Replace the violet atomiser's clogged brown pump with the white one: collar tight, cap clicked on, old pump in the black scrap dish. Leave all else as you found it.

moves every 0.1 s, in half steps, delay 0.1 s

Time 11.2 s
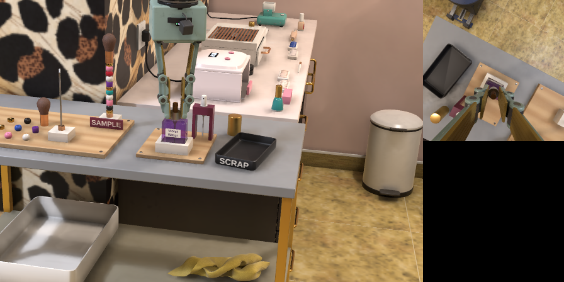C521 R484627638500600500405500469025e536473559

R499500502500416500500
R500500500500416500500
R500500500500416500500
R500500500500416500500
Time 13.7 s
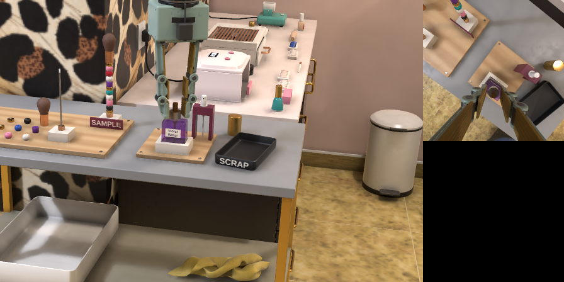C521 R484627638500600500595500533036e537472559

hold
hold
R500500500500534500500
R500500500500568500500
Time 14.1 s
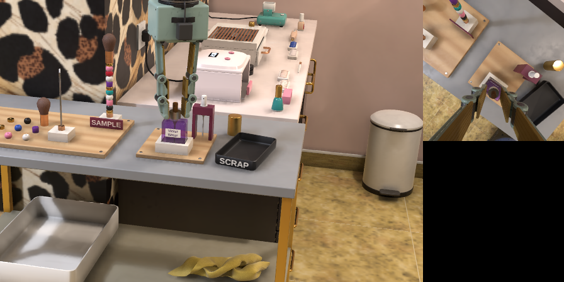C521 R484627639500600500595500531036e537473559

R500500500500586500500
R500500500500586500500
R500500500500586500500
R500500500500586500500
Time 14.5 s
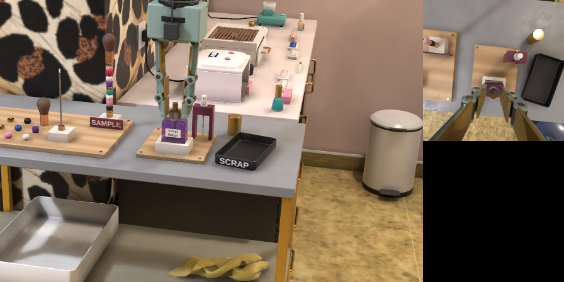C521 R484627639500600500593500464036e537473559

R500500500500586500500
R500500500500586500500
R500500500500586500500
R500500500500586500500
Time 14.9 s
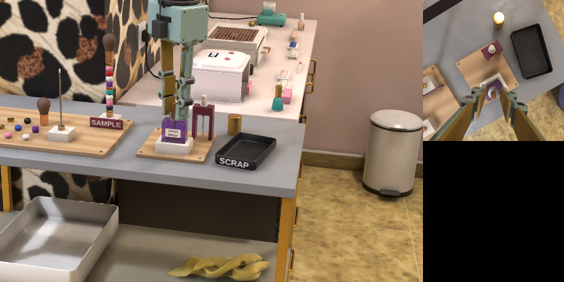C521 R484627639500600500561500421036e536473559

R500500500500586500500
R500500500500584500500
R500500500500584500500
R500500500500586500500
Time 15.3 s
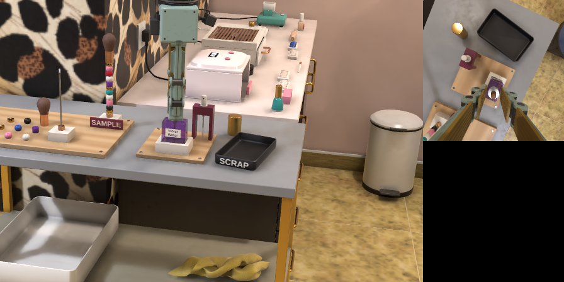C521 R484627639500600500496500400036e536473559

R500500500500586500500
R500500500500586500500
R501500498499584502500
R501500498499584502500
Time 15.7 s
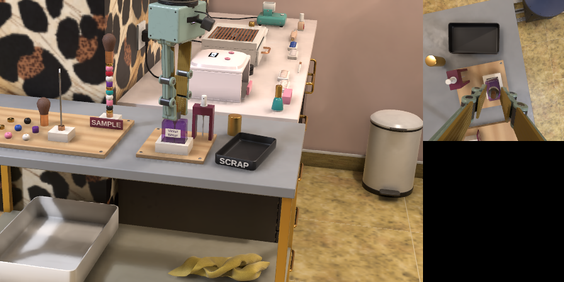C521 R484627639500600500444500417036e536473559

R500500500500586500500
R499500502500586500500
R500500500500586500500
R500498500500586500500
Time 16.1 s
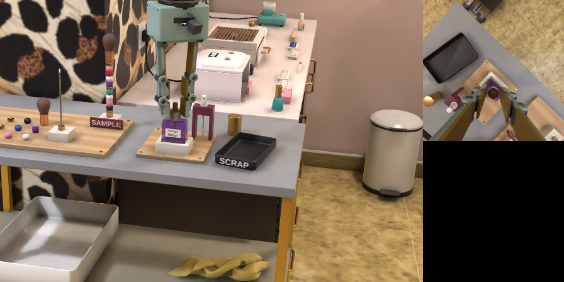C521 R484627639500600500404500472036e537472559

R498500499500586500500
R500500500500584500500
R502500501500584500500
R500500500500586500500
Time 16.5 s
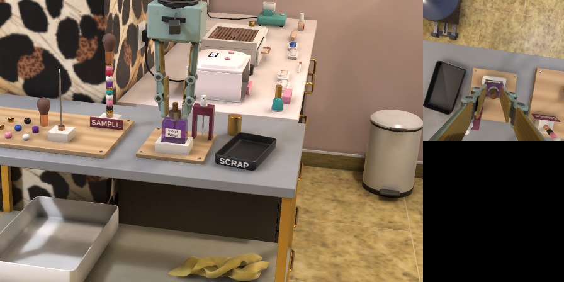C521 R484627639500600500406500533036e536472559

R500500500500586500500
R500500500500586500500
R500500500499586502500
R500502500499584502500
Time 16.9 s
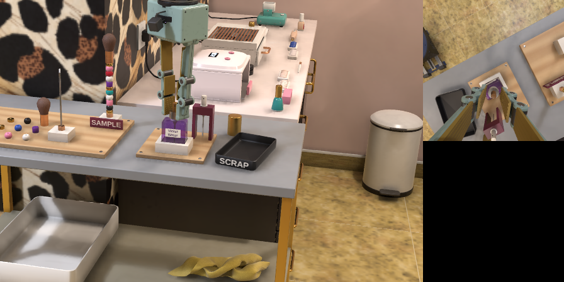C521 R484627639500600500443500582036e536473559

R500500500500582500500
R500498500500558500500
hold
R500500500500504500500
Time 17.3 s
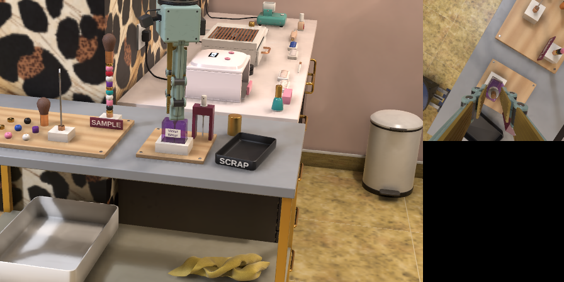C521 R484627639500600500481500598036e537472559

R500502500500500500464
hold
R500500500
hold
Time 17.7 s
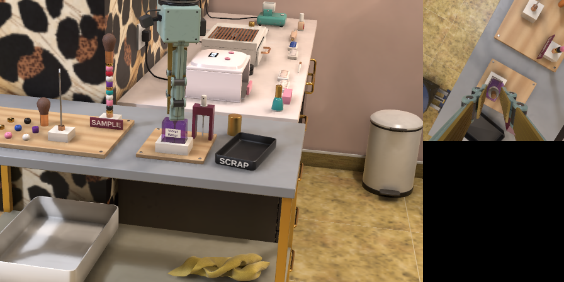C521 R484627639500600500481500598030e537473559

hold
hold
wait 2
R500500500500464500500
R500500500500430500500
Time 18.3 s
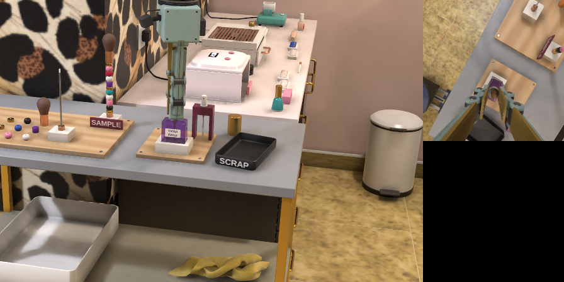C521 R484627639500600500472500596025e537473559

R500500500500414500500
R500498500500416500500
R500498500500414500500
R500500500500414500500
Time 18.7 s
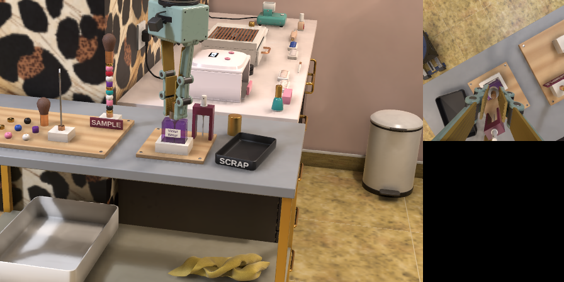C521 R484627639500600500427500568025e537473559

R500500500500414500500
R500498500500416500500
R500500500500414500500
R500500500502414501500
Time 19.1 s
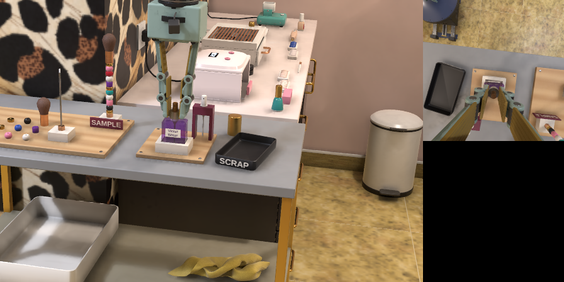C521 R484627639500600500400500505025e536473559

R500500500502414501500
R501500498500416500500
R500500500500416500500
R500500500500414500500
